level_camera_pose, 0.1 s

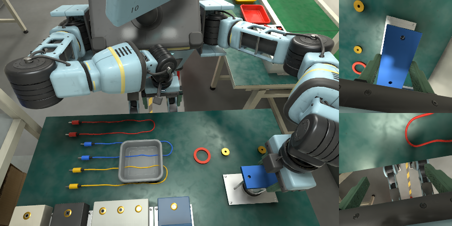R -13 597 436, 1 100 0, -99 1 -11, 110. L 262 502 146, -1 100 0, 6 0 -100, 55. Base. Camera 644, 2 83 55, 100 -2 0
R497649359501600500401501489110 L566626286499600500506500400055 B500500500

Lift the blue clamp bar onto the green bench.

L565623292499600500506500400049
